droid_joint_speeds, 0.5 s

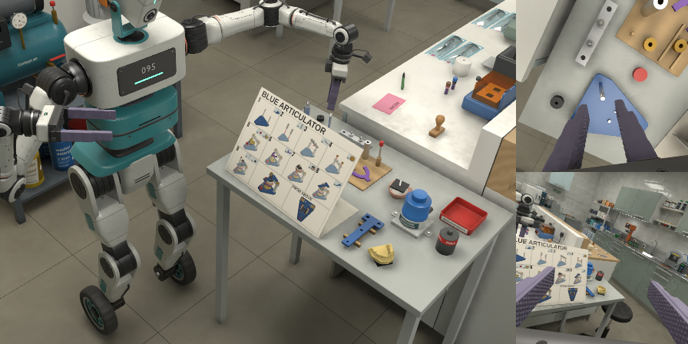R joints 5 40 54 136 -63 81 -28, 340 -254 1248, 59 80 -7, 79 -57 23, 128. L joints 102 86 -97 81 94 -96 -143, 378 581 984, -2 -7 -100, 67 -74 4, 36. Torso joints 387. Base. Camera 1530 -913 2218, -54 54 -64, 68 73 5

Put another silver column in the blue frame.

[0.00, 0.00, 0.00, 0.00, 0.00, 0.00, 0.00, 0.00, 0.09, -0.32, -0.31, -0.06, -0.29, 0.69, 0.08, 0.72, 0.001, 0.000, 0.000, 0.000]
